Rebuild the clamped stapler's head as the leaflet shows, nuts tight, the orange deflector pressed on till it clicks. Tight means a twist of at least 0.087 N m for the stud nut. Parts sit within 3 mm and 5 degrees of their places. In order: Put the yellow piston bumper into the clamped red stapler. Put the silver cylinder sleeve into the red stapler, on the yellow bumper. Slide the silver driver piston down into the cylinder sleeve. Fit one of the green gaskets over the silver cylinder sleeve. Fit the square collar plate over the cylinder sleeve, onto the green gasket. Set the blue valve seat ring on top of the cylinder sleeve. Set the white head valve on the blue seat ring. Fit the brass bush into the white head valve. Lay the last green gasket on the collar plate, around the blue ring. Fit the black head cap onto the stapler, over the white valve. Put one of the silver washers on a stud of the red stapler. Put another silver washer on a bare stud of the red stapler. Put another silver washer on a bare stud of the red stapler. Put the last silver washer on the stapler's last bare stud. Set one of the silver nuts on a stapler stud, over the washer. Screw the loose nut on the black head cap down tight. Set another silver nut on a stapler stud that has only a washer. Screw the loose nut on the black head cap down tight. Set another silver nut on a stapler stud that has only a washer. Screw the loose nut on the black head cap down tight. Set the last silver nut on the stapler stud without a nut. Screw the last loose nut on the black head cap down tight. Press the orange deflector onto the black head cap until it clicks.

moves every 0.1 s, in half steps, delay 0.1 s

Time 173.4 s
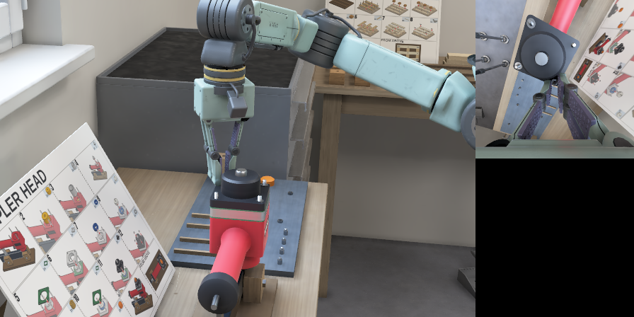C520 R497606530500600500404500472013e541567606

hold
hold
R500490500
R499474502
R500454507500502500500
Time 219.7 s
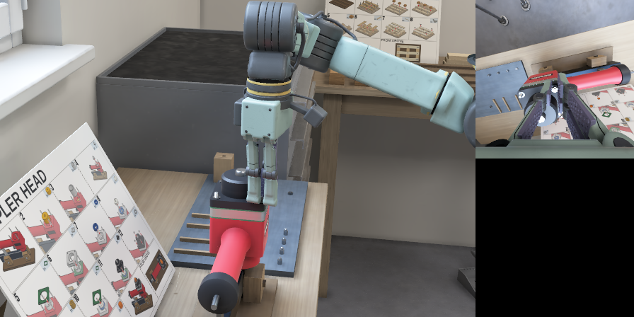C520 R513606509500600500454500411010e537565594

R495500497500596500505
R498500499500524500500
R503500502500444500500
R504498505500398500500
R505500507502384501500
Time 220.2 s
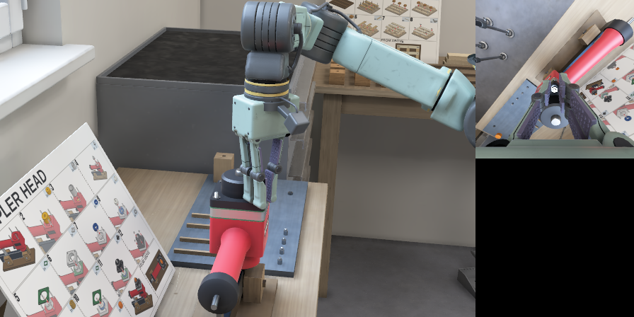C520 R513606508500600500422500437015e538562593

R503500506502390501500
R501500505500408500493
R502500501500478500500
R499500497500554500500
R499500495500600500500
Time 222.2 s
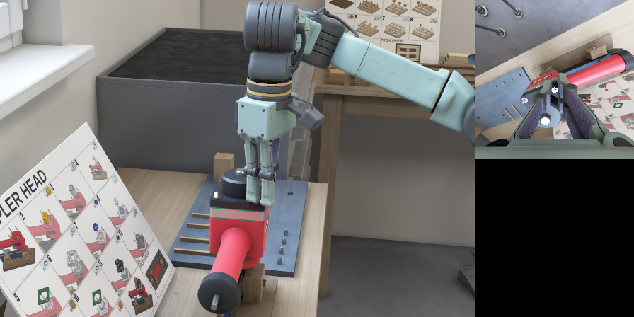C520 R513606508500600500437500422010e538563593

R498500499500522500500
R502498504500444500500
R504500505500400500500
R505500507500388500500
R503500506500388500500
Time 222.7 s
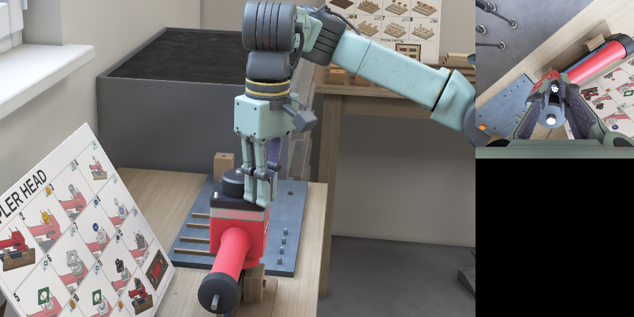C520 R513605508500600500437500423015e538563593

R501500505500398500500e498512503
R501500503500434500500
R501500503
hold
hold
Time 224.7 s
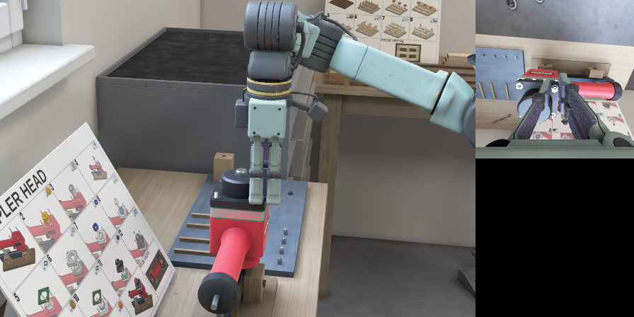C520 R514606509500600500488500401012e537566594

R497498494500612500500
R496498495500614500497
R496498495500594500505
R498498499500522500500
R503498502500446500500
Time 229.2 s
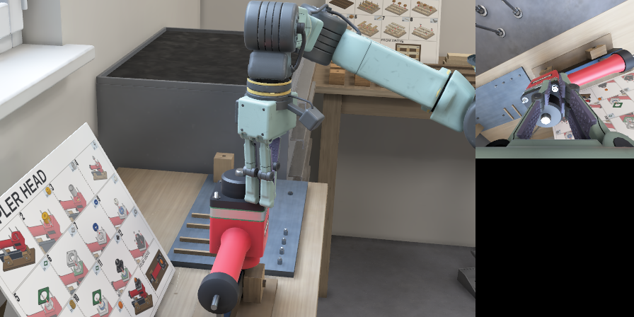C520 R514605509500600500455500411015e538563594

R500500500500478500500
R499500495500558500500
R497500494503602499500
R497500494501612498500
R496500495500612500497
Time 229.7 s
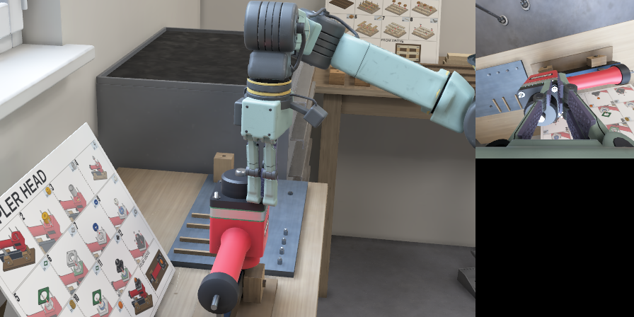C520 R513606509500600500455500411010e538564593

R496500495499594502505
R498500499500524500500
R502500504500444500500
R504500505500398500500
R504500505500388500500
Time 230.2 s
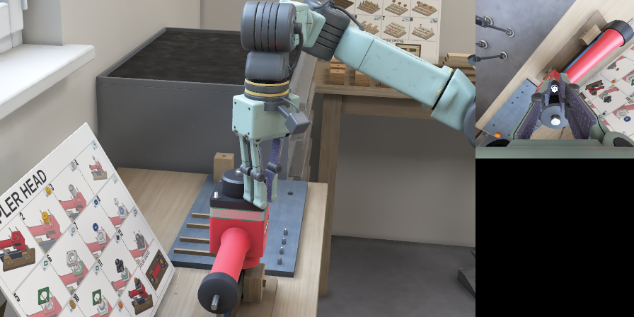C520 R513606508500600500423500436015e539561593

R503500506500390500500
R502500508500400500500
R501500505500436500500
hold
hold
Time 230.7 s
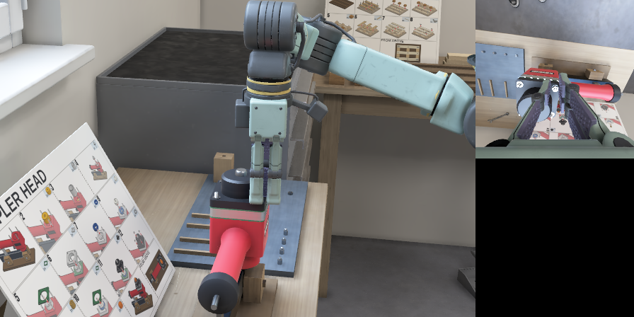C520 R514605510500600500499500400015e537568594

hold
R499500497500542500493
R499500495500584500500
R498500492500608500500e513462498
R495500493500612500500
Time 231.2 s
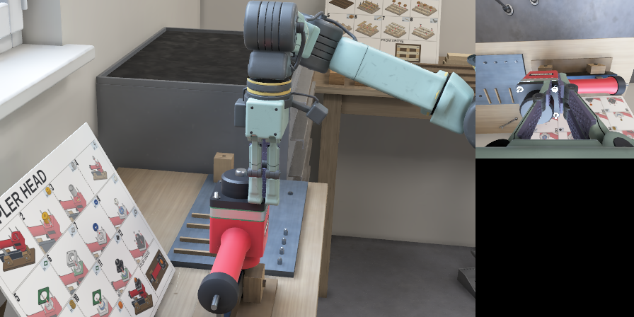C520 R514606509500600500472500404011e537566594

R494500494500610500500
R495500497500594500505
R498500499500524500500
R502500504500444500500
R504500505499398502500
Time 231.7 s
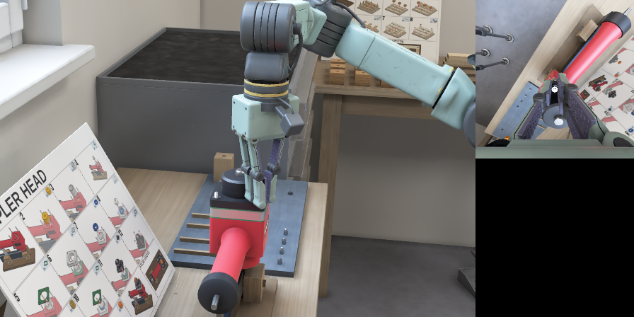C520 R513606508500600500414500449013e540559593

R503500506499386502500
R503500506500390500500
R501500505500408500493
R502500501502480501500
R500500496502556501500
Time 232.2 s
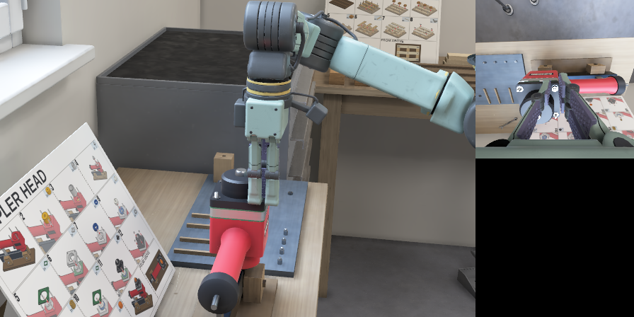C520 R514606509500600499488499401015e537566594

R500500493501602498500
R497500494500614500500
R496500495500610500497
R496500495500592500505
R498500499500520500500
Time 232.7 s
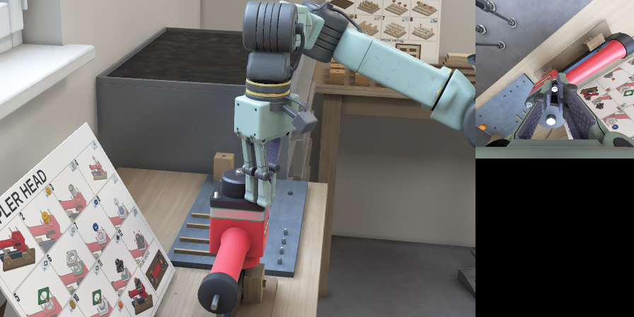C520 R513606508500600500423500437010e539560593

R503500502500444500500
R506500506500398500500
R503500506500386500500
R503500506500390500500
R501500505500408500493
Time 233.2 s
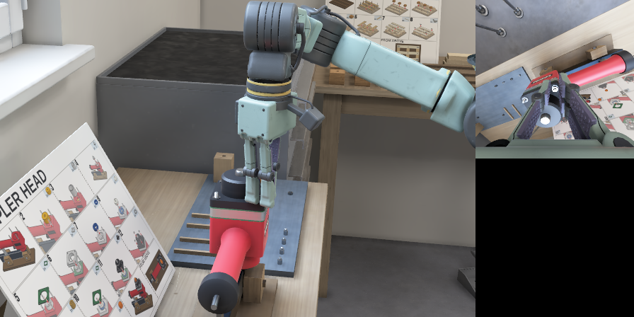C520 R513606509500600500455500411015e538564593

R500500500500480500500
R499500497500556500500
R499500495500600500500
R497500494500614500500
R494500494500614500497
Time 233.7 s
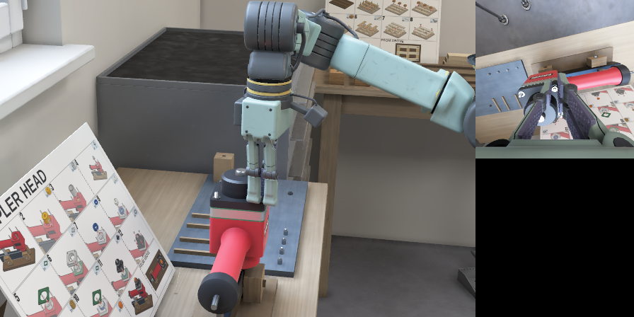C520 R513605509500600500455500411010e538564594

R496500495500596500505
R498500499500520500500
R502500501500444500500
R504500505500400500500e493522505
R505500507500388500500
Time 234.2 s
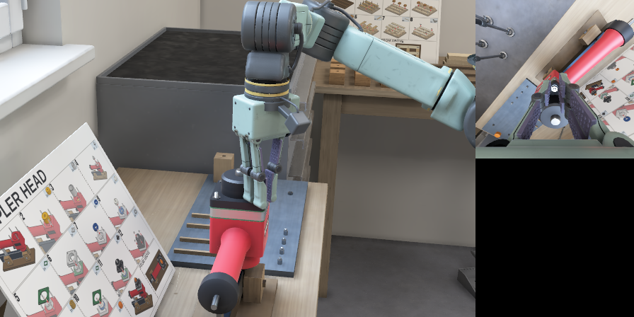C520 R513606508500600500423500436015e539561593

R505500507500388500500
R501500505500408500493
R500500500500478500500
R499500497500554500500
R497500494500600500500
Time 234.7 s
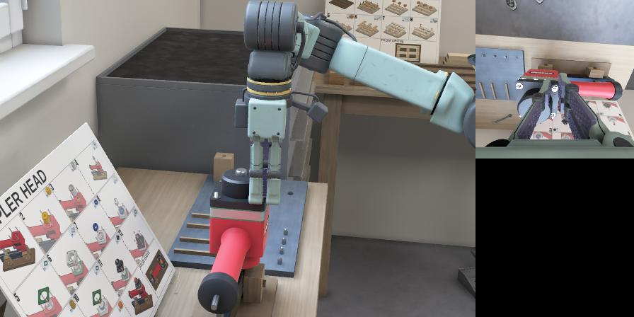C520 R514605509500600500487500401011e537566594

R495500493500616500500
R494500494500612500497
R495500497500594500505
R498500499500524500500
R503500502500444500500
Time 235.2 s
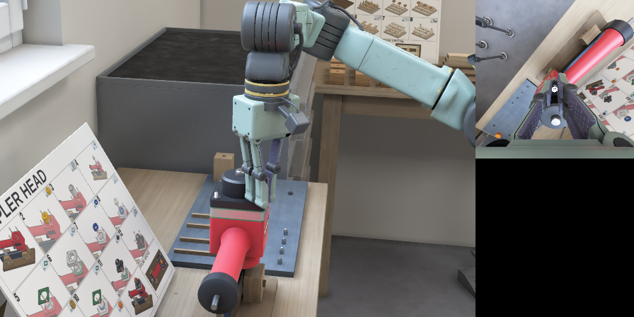C520 R513606508500600500414500449011e540559593

R507500504500398500500
R503500506500386500500
R503500506500388500500
R501500505500406500493
R502500501500478500500
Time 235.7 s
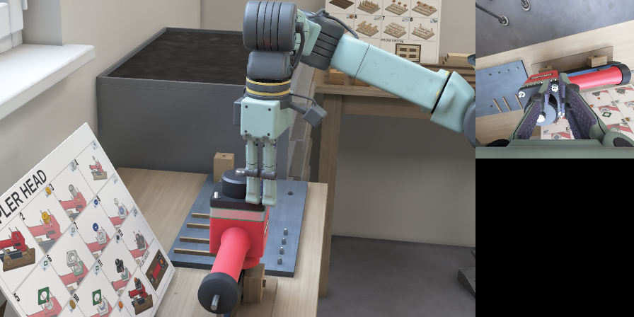C520 R514605509500600500473500404015e537566594

R499500497500554500500
R497500494500602500500
R495500493502614501500
R494500494500614500497
R495500497500592500505
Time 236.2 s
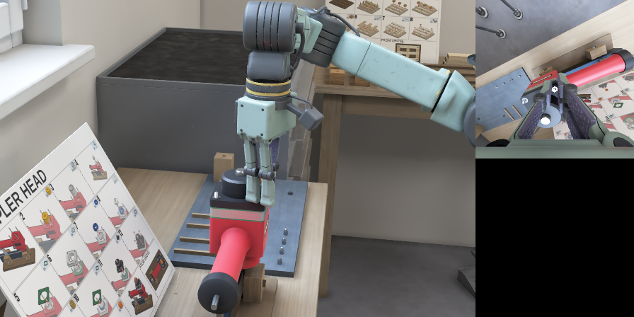C520 R513605508500600500436500423010e538562593

R498500499500522500500
R503500502499444502500
R504500505499398502500
R505500507500386500500
R503500506500390500500
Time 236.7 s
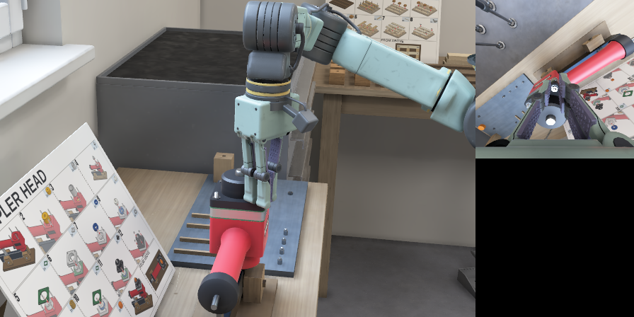C520 R513605508500600500437500422015e538563593

R501500505500406500493
R499500502502478501500
R500502496502556501500
R500500493500600500500e511464497
R497500494498612499500
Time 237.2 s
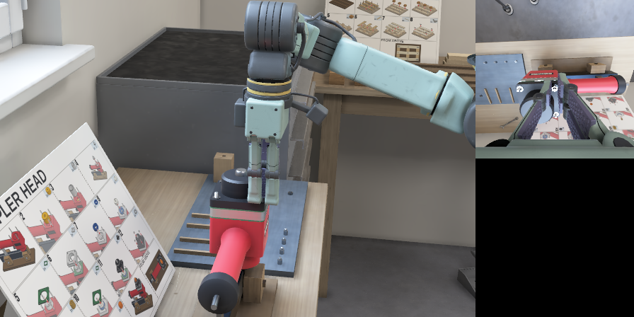C520 R514606509500600500472500404010e537566593

R494500494500610500497
R496500495500594500505
R498500499500524500500
R503500502500446500500
R504500505500398500500
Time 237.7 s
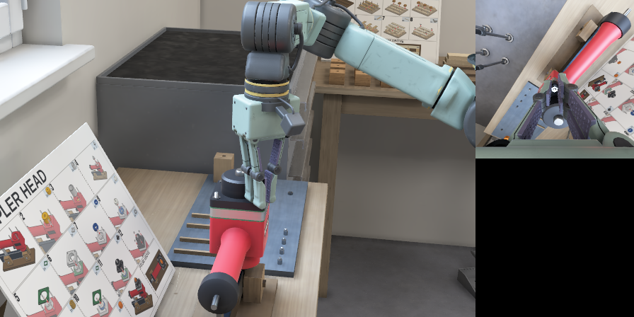C520 R513606508500600500414500449014e540559593

R504500505500388500500
R503500506500386500500
R502500508500398500500
R500500504500438500500
R501500503500476500500
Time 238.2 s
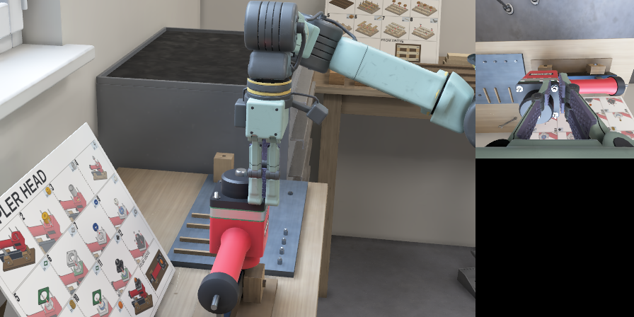C520 R514605509500600500490500400015e537567594

hold
R500500500
R499500497500508500493
R500500496500542500500
R499500495500580500500
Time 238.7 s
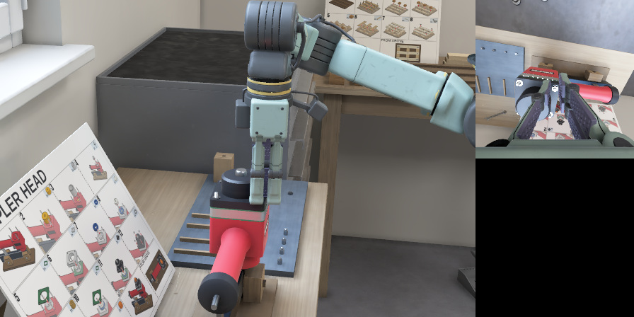C520 R514605510500600500499500400015e537568594

R497500494500606500500
R495500493500614500500
R494500494500612500497
R496500495500592500505
R498500499500522500500
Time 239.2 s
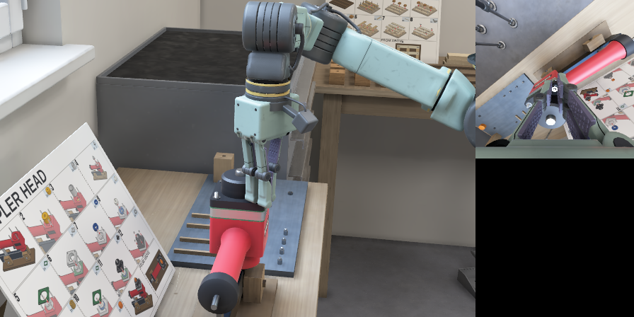C520 R513606508500600500423500436010e539561593

R503498502500444500500
R504500505500400500500
R505500507500388500500
R503502506500388500500
R501500505500404500493
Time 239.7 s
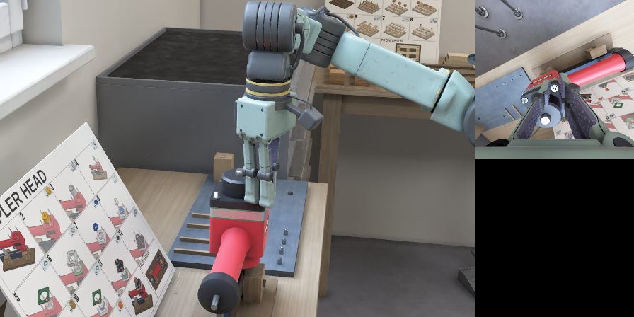C520 R513605509500600500453500411015e538564593

R500500500500478500500
R499500497500554500500
R499500495500600500500
R497500494500614500500
R495500493500612500497
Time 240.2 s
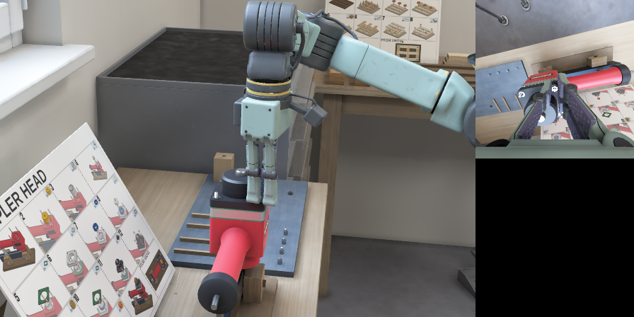C520 R513606509500600500454500411010e538565593

R494500494500600500500e514464496
R495500497500566500504e511474497
hold
hold
hold
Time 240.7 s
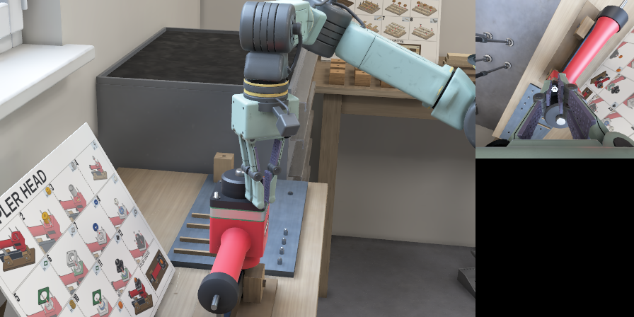C520 R513606508500600500408500460011e540558592

hold
hold
R502500501499456502510
R504500505499410502504
R503500506500386500500
R503500506500386500500
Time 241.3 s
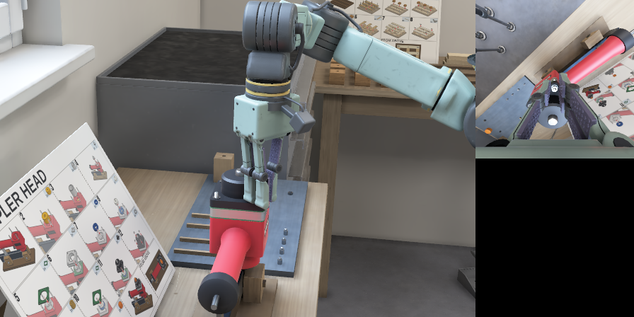C520 R513606508500600500431500428015e539561593

R503502506500392500500
R501502505502408501500
R501500503502444501500
hold
R500500500
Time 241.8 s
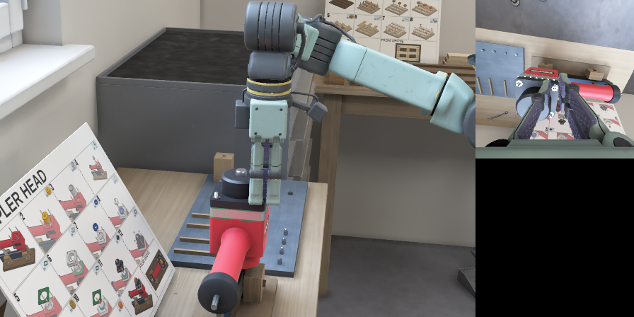C520 R513606510500600500499500400015e537568594

hold
R500500500500502500485
R500500500500516500500
R498500499500530500500
R498500499500536500500
R499500497500538500500
